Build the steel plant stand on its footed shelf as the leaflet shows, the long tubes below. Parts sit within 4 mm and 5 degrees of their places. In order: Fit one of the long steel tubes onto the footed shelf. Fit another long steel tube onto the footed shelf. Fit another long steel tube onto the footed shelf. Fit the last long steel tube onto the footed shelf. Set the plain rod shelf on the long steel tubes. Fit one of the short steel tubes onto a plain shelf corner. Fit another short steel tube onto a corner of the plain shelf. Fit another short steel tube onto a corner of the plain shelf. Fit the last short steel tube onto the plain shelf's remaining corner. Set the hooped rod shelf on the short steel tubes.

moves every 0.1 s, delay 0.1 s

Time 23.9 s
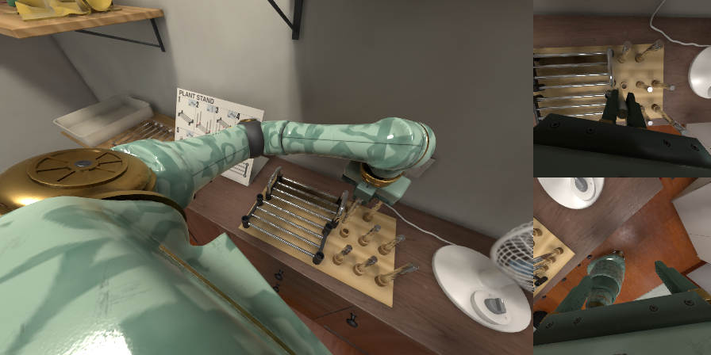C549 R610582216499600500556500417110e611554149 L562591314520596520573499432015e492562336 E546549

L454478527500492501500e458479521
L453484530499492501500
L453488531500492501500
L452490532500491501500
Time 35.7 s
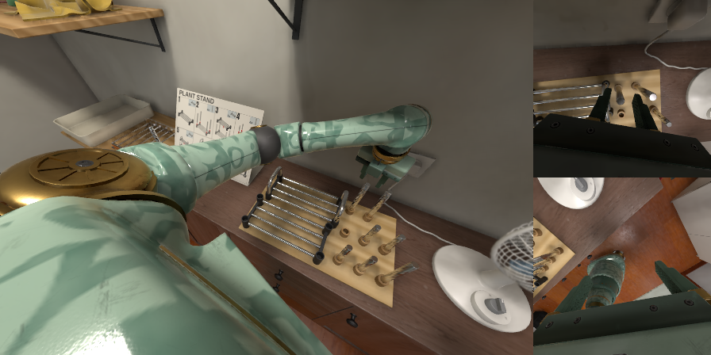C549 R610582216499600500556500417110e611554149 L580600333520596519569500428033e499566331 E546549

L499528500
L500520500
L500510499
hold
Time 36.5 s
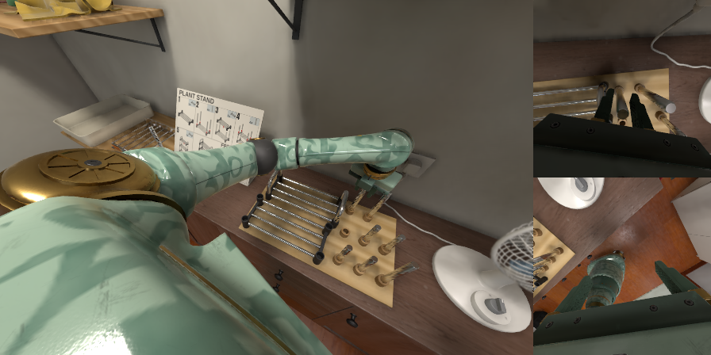C549 R610582216499600500556500417110e611554149 L580611333520596519569500428015e498570329 E546549

hold
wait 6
L499491500
L499482500
L500476500
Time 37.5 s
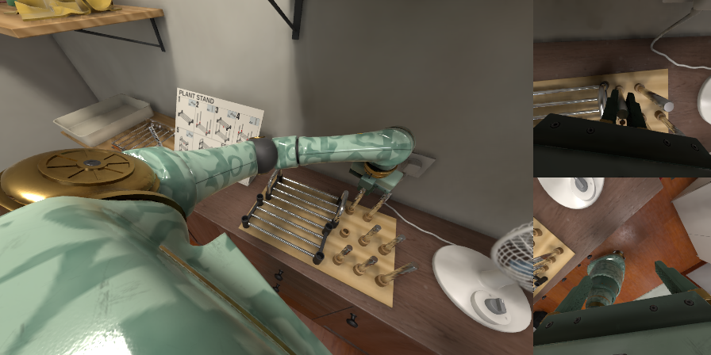C549 R610582216499600500556500417110e611554149 L580608333520596519569500428015e498570329 E546549

L499473500500499500500
L497464501500497500500
L493455503500496500500e502477509
L485451505500495500500
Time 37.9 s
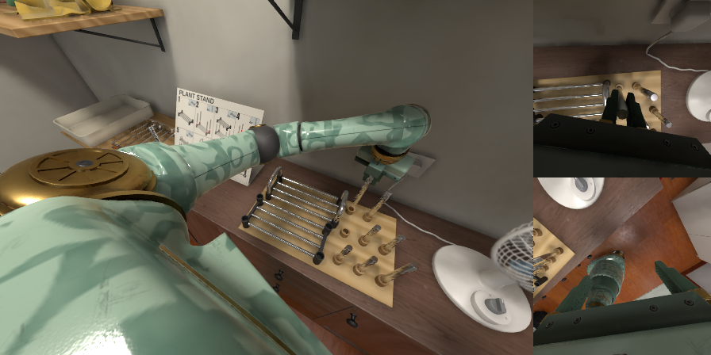C549 R610582216499600500556500417110e611554149 L578592333519596520572500431015e499561333 E546549

L477452507500494500500
L468458510500494501500
L459466512500493501500
L452475514500492501500
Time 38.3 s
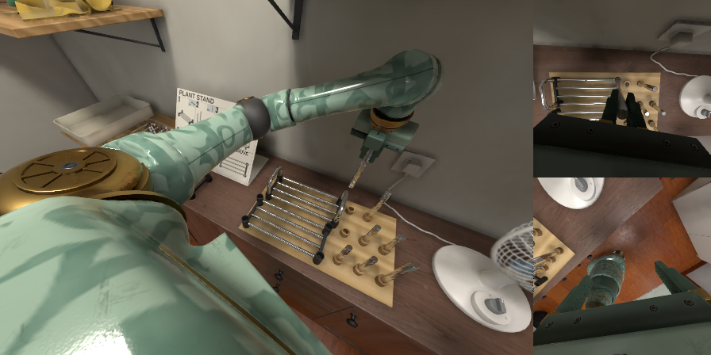C549 R610582216499600500556500417110e611554149 L568576336518596522577500436015e494551339 E546549

L448483514499492501500e455485517
L447490514499492501500
L446494515500492501500
L445497515500492501500
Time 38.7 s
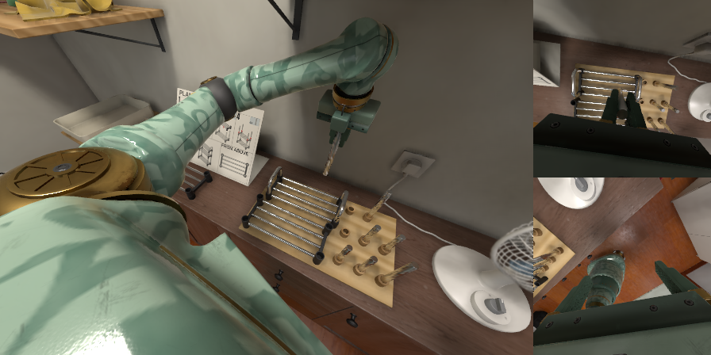C549 R610582216499600500556500417110e611554149 L543569343515596524585500447015e469542347 E546549

L444500514499492501500
L444501514499491500500e446499498
L445502514500491500500
L445502514500491501500
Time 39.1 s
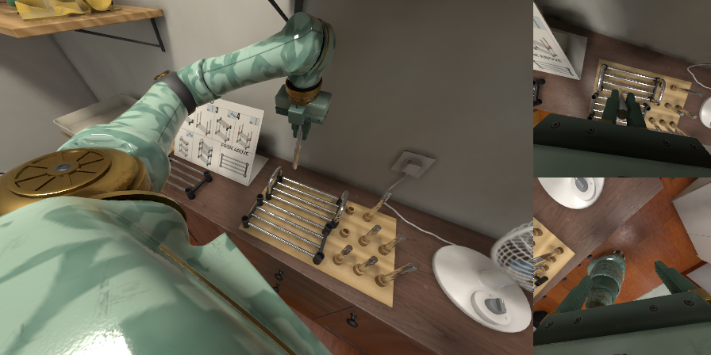C549 R610582216499600500556500417110e612554148 L520569349513596526591499458015e446541347 E546549

L444502514499490501500
L444503513499490501500
L444503513500491501500
L445502513500491500500
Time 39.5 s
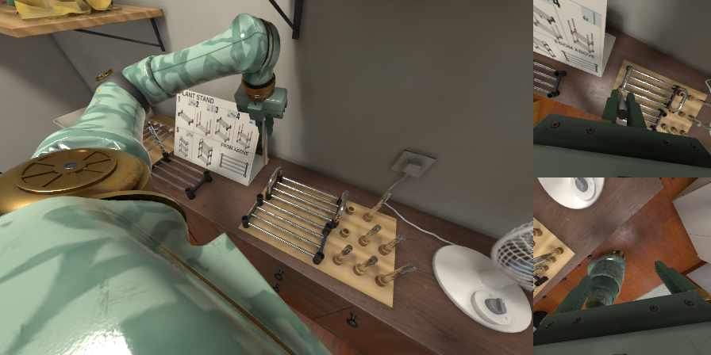C549 R610582216499600500556500417110e612554148 L496570355508596526596500471015e422537339 E546549

L446501513500490500500
L445501513500490501500
L445500512500491501500
L445499512500491500500
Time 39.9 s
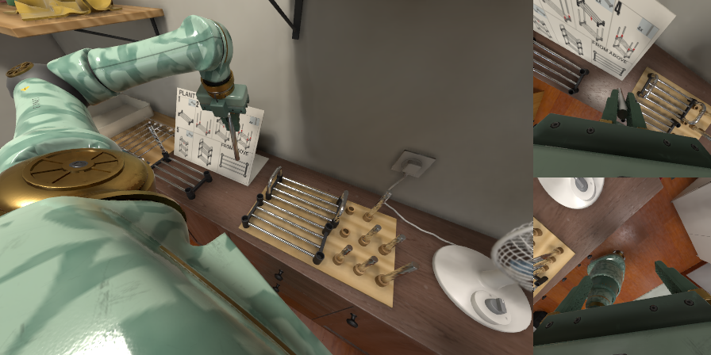C549 R610582216499600500556500417110e612554149 L472571361504596527599500485015e402529323 E546549

L445499512501490500500
L445499512501491500500
L446498511500491500500e480495466
L445498511500491501500
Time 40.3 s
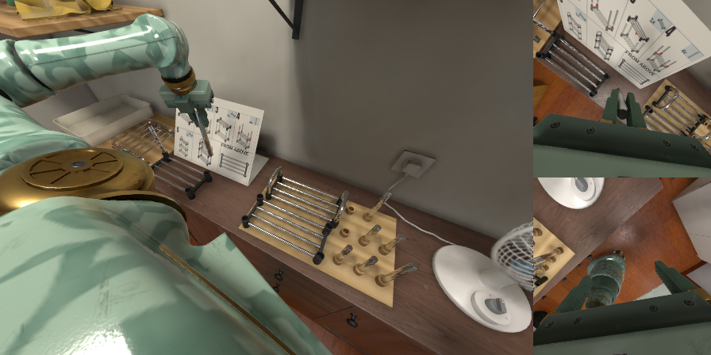C549 R610582216499600500556500417110e612554149 L449571366501596528600499498015e391524307 E546549

L445499511500491501500
L445499511500491501500
L446498511500491500500e492503481
L446498511500492500500e493505483
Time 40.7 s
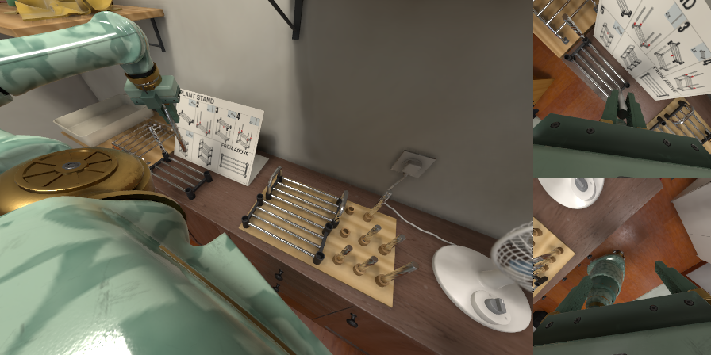C549 R610582216499600500556500417110e612554149 L428571370497596527600500510015e387523298 E546549

L445500511501492501500e495505487
L445501511501492501500e497505492
L446503511500493501500e498506495
L447506510500493501500e499508499
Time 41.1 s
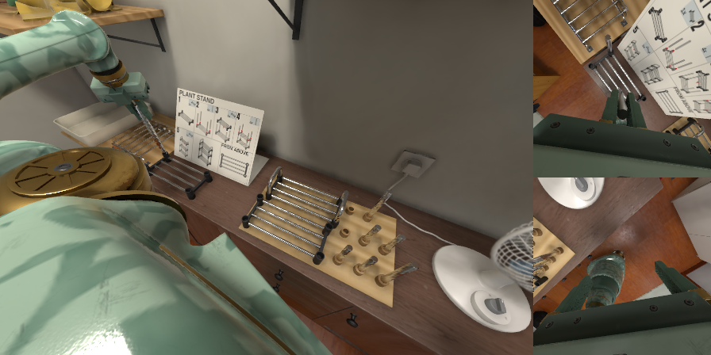C549 R610582216499600500556500417110e612554149 L404571375495596527598500521015e385526292 E546549

L447511510500493500500
L450518510501493500500
L455525510501494501500
L467531507500495501500
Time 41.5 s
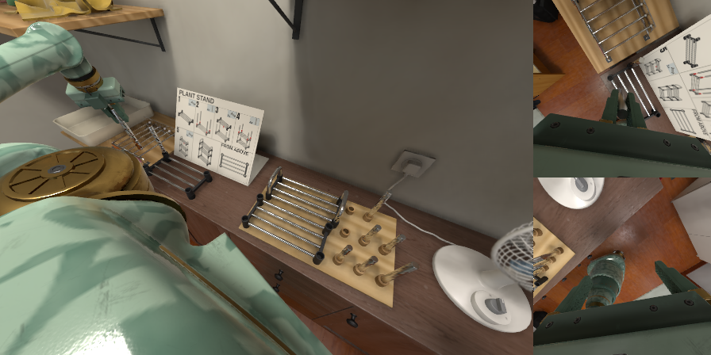C549 R610582216499600500556500417110e612554149 L379579380492596526595499532015e385531293 E546549

L479534505500496501500e501515506
L490527503
L497518501501499500500
L500509500500499500500
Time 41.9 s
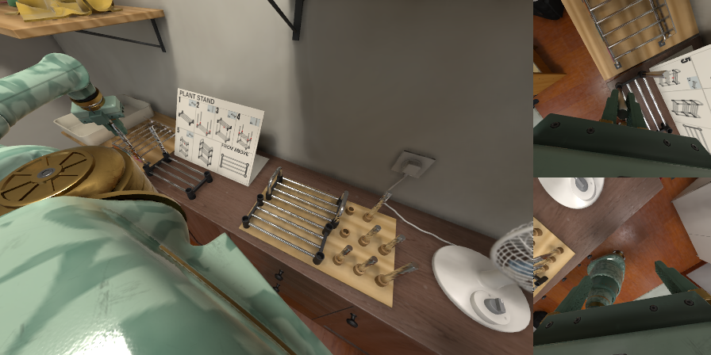C549 R611582216499600500556500417110e612554149 L374591381490596526593500536015e386535295 E546549

hold
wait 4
L501500500
L501500500
L501499500
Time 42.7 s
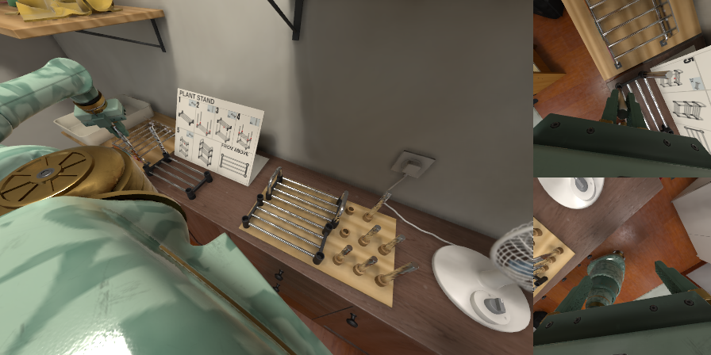C549 R611582216499600500556500417110e612554149 L374592381490596526593500536015e385536295 E546549

hold
hold
L499506501
L499514501
L499519501
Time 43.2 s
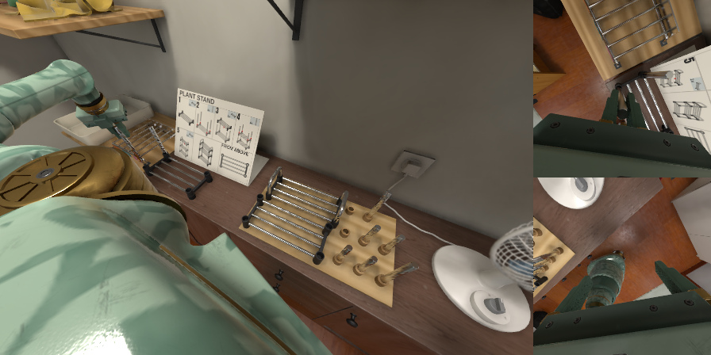C549 R611582216499600500556500417110e612554149 L374595382490596526593500536015e386537296 E546549

L499520500
L499517500
L500513500
L500511499
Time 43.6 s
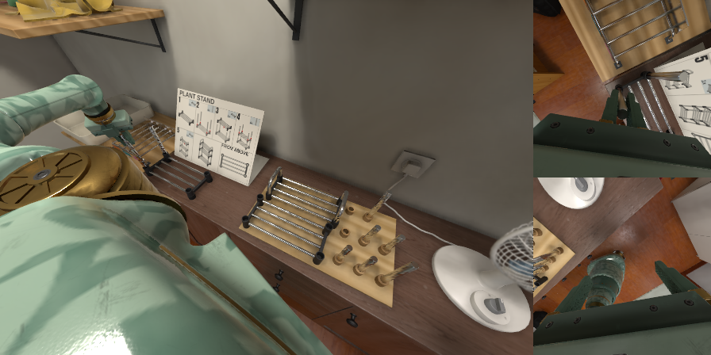C549 R610582216499600500556500417110e612554149 L374602382490596526593500536015e386538297 E546549

L500511499e501508500
L499511500e501506500
L499510500e501503500
Le500501500
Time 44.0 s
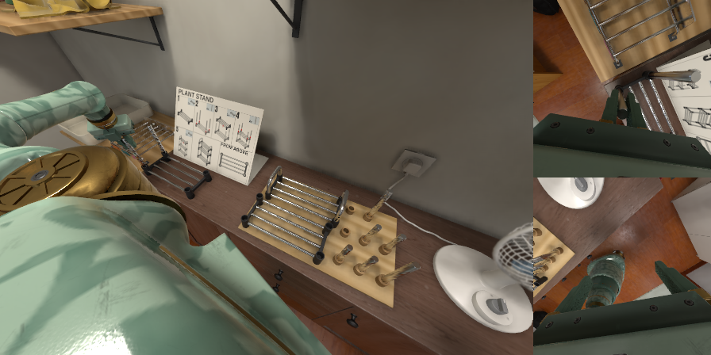C549 R610581215499600500556500417110e612553148 L373606381491596525593500536015e386539297 E546549

L500502500
hold
hold
L500500500500500500524
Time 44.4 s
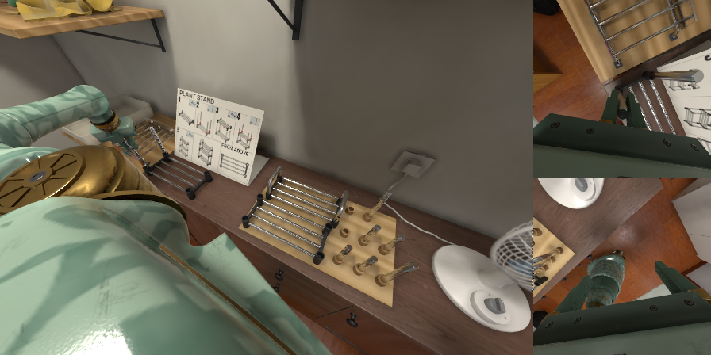C548 R610582216499600500556500417110e611554149 L374607382490596526593500536015e386540297 E546549

L499499500
hold
hold
hold
